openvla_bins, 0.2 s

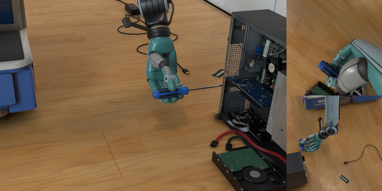R 69 -11 1039, 34 66 -67, -18 75 64, 19, tips 18 38 148, 25 75 149, 4 74 149, -15 71 145, -33 71 130. Camera 573, 3 -88 -47

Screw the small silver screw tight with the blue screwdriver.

130 128 128 128 128 128 8 129 130 127 128 126 127 129 127 128 128 127 128 128 128 128
